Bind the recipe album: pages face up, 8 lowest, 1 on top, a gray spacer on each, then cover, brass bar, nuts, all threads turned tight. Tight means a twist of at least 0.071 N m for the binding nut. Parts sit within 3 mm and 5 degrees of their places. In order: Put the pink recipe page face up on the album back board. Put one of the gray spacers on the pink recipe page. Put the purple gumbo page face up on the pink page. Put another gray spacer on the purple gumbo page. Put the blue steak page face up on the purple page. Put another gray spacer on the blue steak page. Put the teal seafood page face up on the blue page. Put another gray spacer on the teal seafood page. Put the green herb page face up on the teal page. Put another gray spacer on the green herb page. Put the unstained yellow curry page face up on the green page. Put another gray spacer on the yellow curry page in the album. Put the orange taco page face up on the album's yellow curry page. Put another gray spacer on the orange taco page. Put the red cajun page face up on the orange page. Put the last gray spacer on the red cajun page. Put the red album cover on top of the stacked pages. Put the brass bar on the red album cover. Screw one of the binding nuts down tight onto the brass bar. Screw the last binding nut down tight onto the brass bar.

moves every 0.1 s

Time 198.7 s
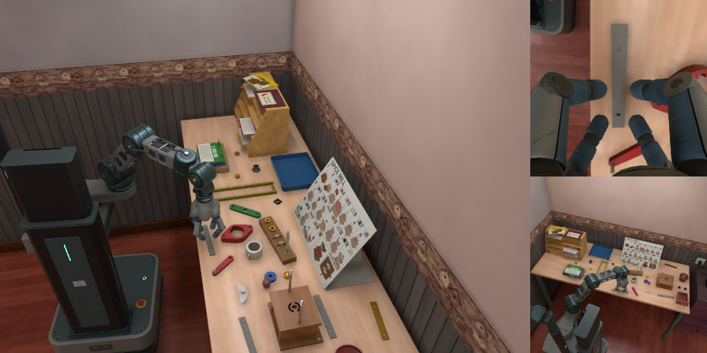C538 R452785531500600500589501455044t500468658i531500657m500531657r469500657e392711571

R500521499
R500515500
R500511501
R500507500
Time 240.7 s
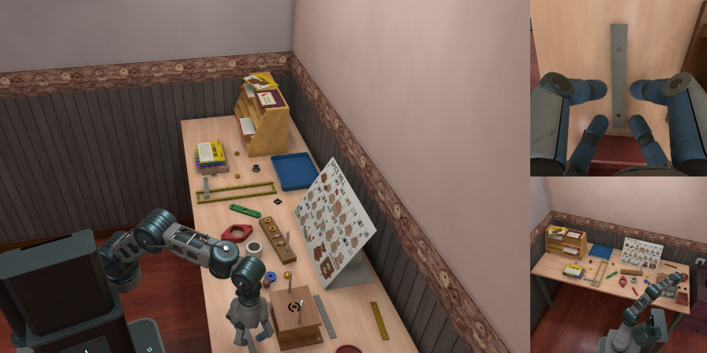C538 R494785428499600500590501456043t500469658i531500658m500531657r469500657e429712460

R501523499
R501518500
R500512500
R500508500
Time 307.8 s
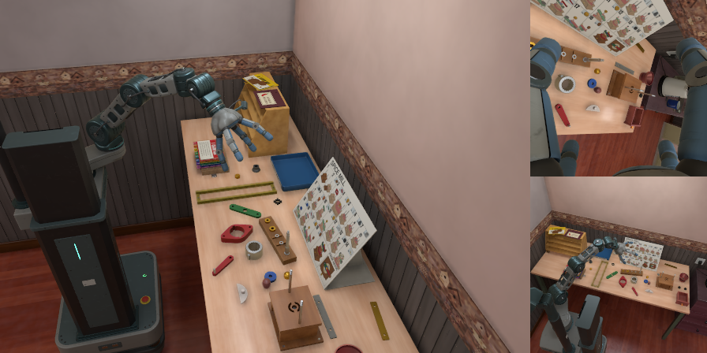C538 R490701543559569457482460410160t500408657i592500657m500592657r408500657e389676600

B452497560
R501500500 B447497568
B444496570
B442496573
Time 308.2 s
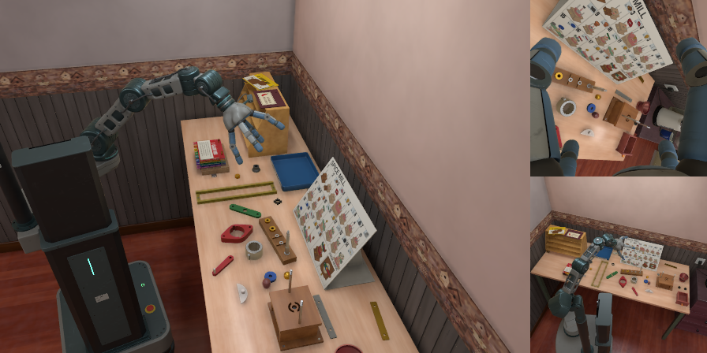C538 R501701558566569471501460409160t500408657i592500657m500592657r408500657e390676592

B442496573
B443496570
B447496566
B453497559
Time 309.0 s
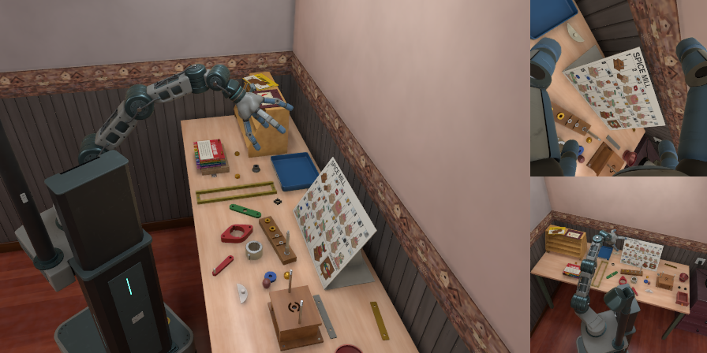C538 R511702583572569493531460414160t500408657i592500657m500592657r408500657e395676580

R500499499 B495499503
B493499497
B483499492
B472500485
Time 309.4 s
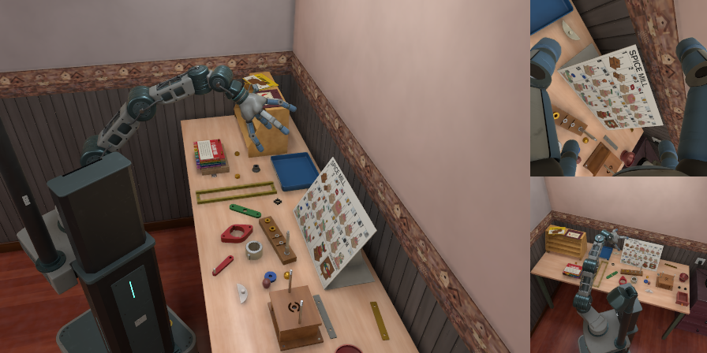C538 R515701578572569493530459414160t500408657i592500657m500592657r408500657e399676576

B463500477
R501501498 B456501472
B448501469
R501500498 B442502465
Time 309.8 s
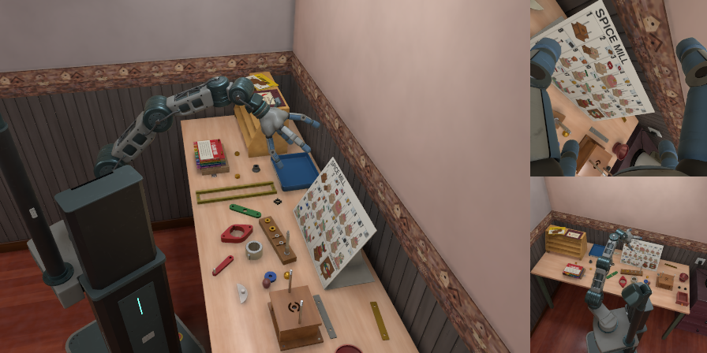C538 R534702550572569487523459412160t500408657i592500657m500592657r408500657e416676559

B438502464
B435503462
B433503463
B434503464
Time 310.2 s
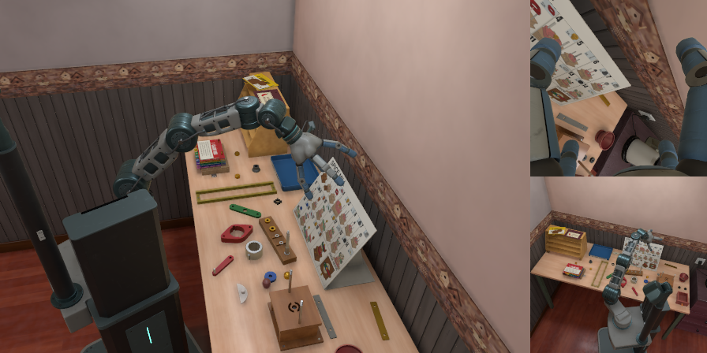C538 R557702508570569479513460409160t500408657i592500657m500592657r408500657e440676531

B436503466
B439503468
B444502472
B451502476
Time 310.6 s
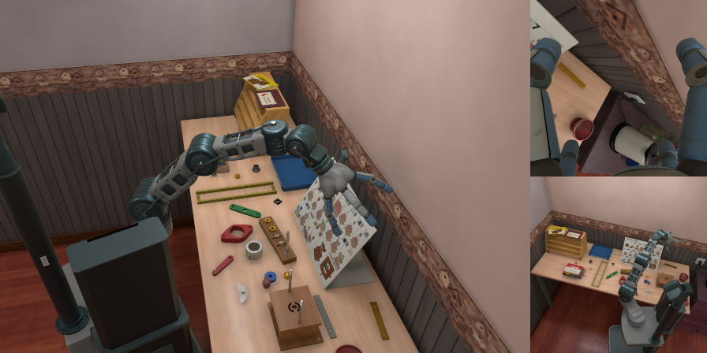C538 R573702469567569473504460409160t500408657i592500657m500592657r408500657e460676502

B459502479
B467501484
R499500502 B477501491
B487501495
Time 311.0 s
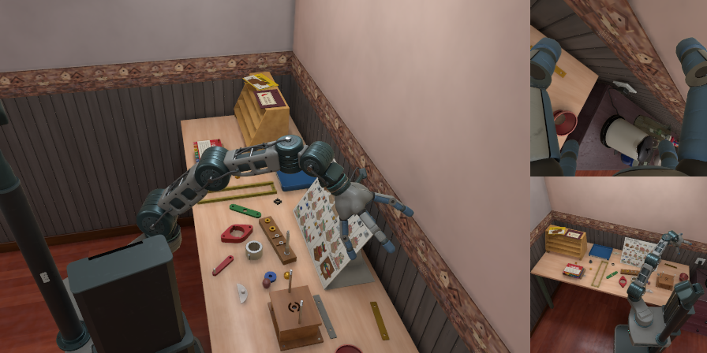C538 R580702449566569470500460408160t500408657i592500657m500592657r408500657e469676485

hold
hold
hold
hold
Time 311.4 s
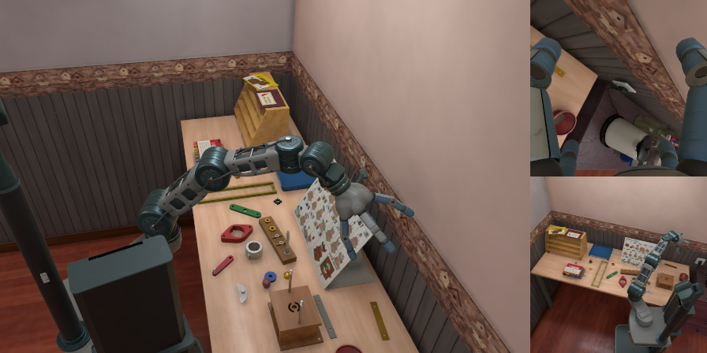C538 R580702449566569470500460409160t500408657i592500657m500592657r408500657e470676484

hold
hold
B500500500
R501508501500498503500
R504530505498491511500
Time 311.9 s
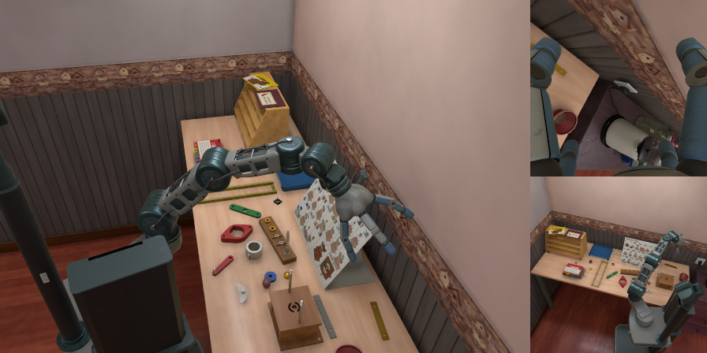C538 R580704450564571471504459409160t500408657i592500657m500592657r408500657e470677484

R505562509496482522500
R501590510496473532500
R489603510498466539500e539522474
R475600508501462540500e538523470
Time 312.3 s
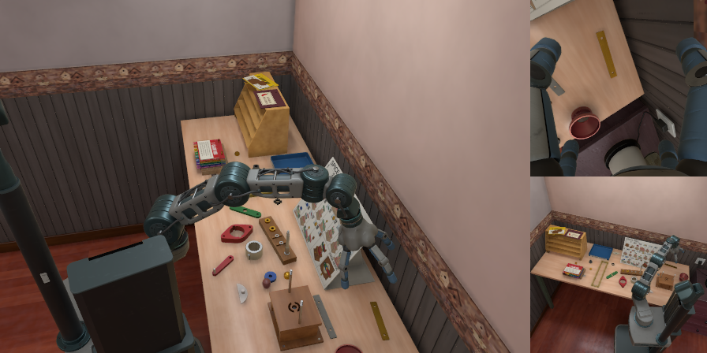C538 R577742455532594488558471424160t500408657i592500657m500592657r408500657e483684477

R467584504504464536500e532523470
R467561501505472528500e524520476
R477535500504482517500e514511484
R489513500
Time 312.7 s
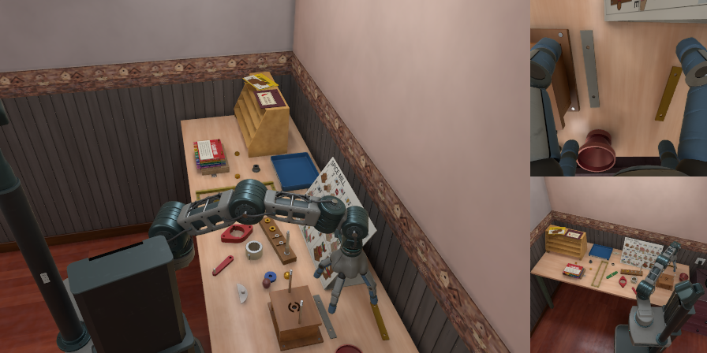C538 R565765456501600499586499449160t500408657i592500657m500592657r408500657e493691468

R497502500501498502500
hold
hold
hold
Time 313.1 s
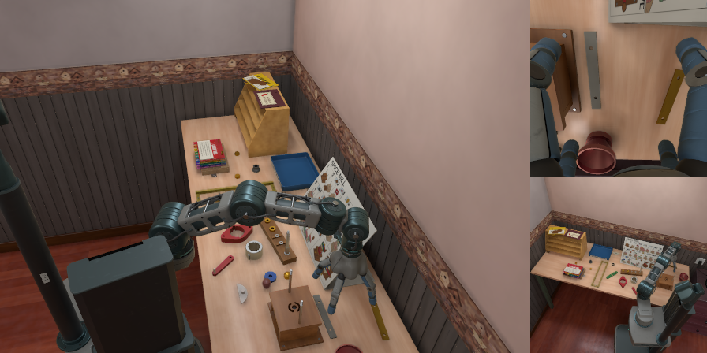C538 R564765456500600500586500450160t500408657i592500657m500592657r408500657e493692467

R500503499
R500508499500501500500
R500514499
R499518498
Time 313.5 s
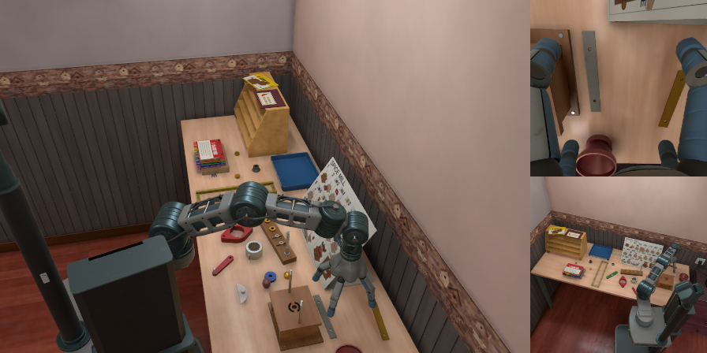C538 R564769455500600500586500449160t500408657i592500657m500592657r408500657e494693467

R499522497500501499500
R500525497
R500525498500501500500
R499525498
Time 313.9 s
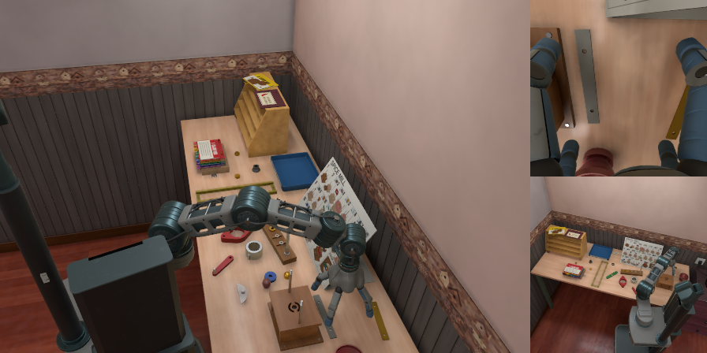C538 R564780454500600500585500448160t500408657i592500657m500592657r408500657e495696466

R499522498
R499518499
R500514500
R499512500
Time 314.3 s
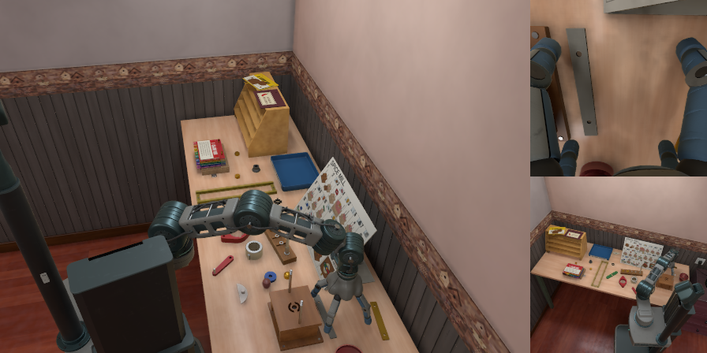C538 R564787454500600500585500448160t500408657i592500657m500592657r408500657e496699466

R499508500
R499505500
hold
hold
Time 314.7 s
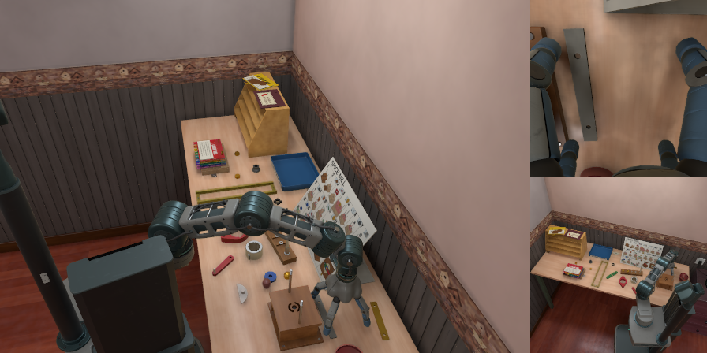C538 R564789454500600500585500448160t500408657i592500657m500592657r408500657e496700466

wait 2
R500501500
hold
R500502500
R500503500
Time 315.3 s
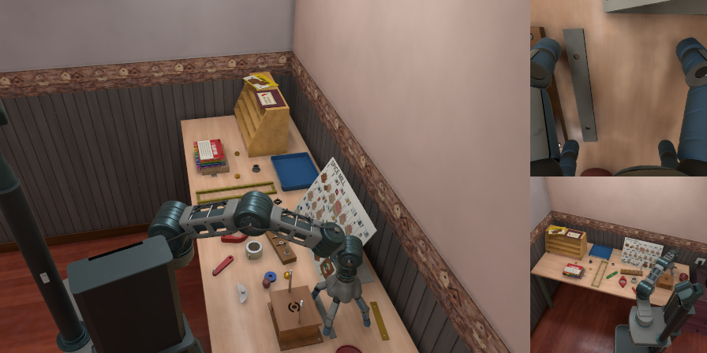C538 R564790454500600500585500448160t500408657i592500657m500592657r408500657e496701466

R500505500
R500505500
R500504500
R500504500
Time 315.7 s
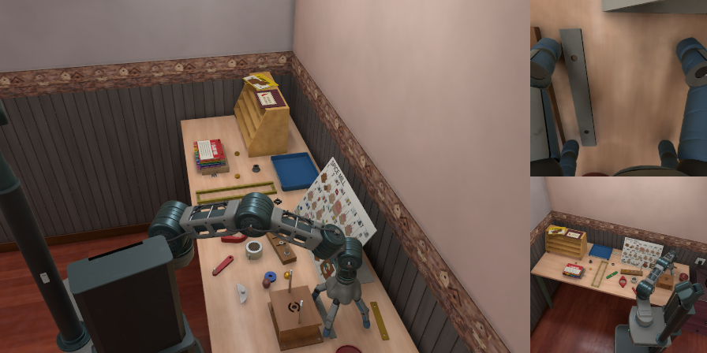C538 R564792454500600500585500448160t500408657i592500657m500592657r408500657e497702466

R500504500
hold
R500501500
R500501500
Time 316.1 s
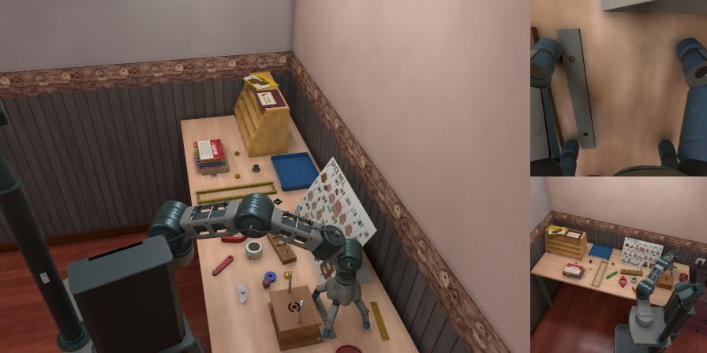C538 R564793454500600500585500448160t500408657i592500657m500592657r408500657e497702466

hold
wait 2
R502500500
R505500500
R508500501
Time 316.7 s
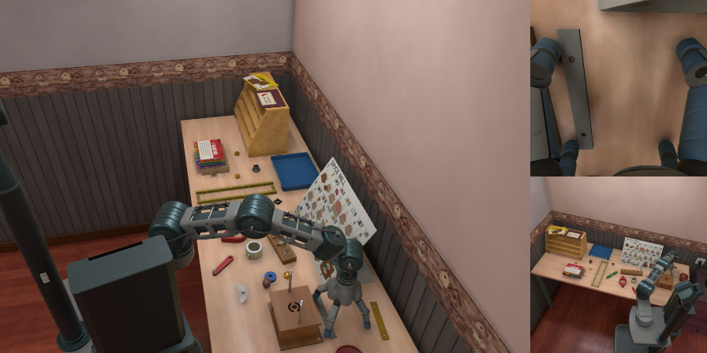C538 R565793454500600500585500448160t500408657i592500657m500592657r408500657e498703466

R510500502
R512500503
R511500502
R509500501
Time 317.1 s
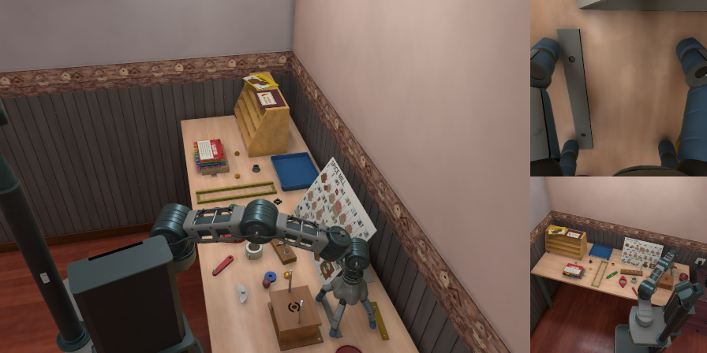C538 R569793454500600500585500448160t500408657i592500657m500592657r408500657e501707465

R506500501
R502498501
R498497500
R495496499
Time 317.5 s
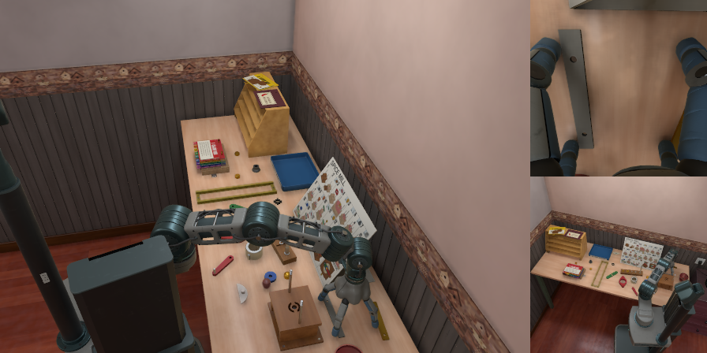C538 R571793455500600500585500448160t500408657i592500657m500592657r408500657e501708464

R495496499t500507500i494500500m500493500r506500500
R496496500t500513500i488500500m500487500r512500500
R496495499t500512500i488500500m500488500r512500500
R495493499t500512500i489500500m500488500r511500500
